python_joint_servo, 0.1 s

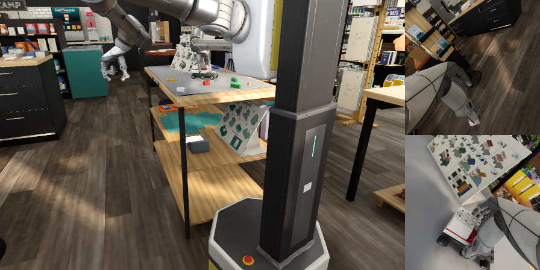R joints 67 26 -59 68 33 -100 101, 804 -184 915, 0 0 -100, 58 -82 0, 78, tips 11 3 134, 25 97 136, 7 98 135, -11 98 131. L joints 82 103 -105 140 42 -70 112, 493 473 968, 0 0 -100, -73 -68 0, 33, tips 14 -17 124, 16 -84 125, 7 -47 80, -11 -44 71. Torso joints 699. Base. Camera -647 794 1167, 77 -52 -38, -56 -83 -2
right.servo_j([1.177, 0.453, -1.022, 1.181, 0.570, -1.749, 1.760])
right.gripper.move(0.078)
right.move_thumb(0.011, 0.003, 0.134)
right.move_index(0.025, 0.097, 0.136)
right.move_middle(0.007, 0.098, 0.135)
right.move_ring(-0.011, 0.098, 0.131)
left.servo_j([1.423, 1.803, -1.841, 2.438, 0.737, -1.230, 1.953])
left.gripper.move(0.033)
left.move_thumb(0.014, -0.017, 0.124)
left.move_index(0.016, -0.084, 0.125)
left.move_middle(0.007, -0.047, 0.080)
left.move_ring(-0.011, -0.044, 0.071)
torso.move(0.699)
base.move(0.000, 0.000, 0.000)

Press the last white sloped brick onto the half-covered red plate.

right.servo_j([1.177, 0.454, -1.021, 1.183, 0.571, -1.751, 1.760])
right.gripper.move(0.083)
right.move_thumb(0.010, 0.001, 0.134)
right.move_index(0.025, 0.100, 0.135)
right.move_middle(0.006, 0.100, 0.135)
right.move_ring(-0.011, 0.100, 0.131)
left.servo_j([1.481, 1.633, -1.867, 2.401, 0.748, -1.285, 2.039])
left.move_thumb(0.014, -0.016, 0.124)
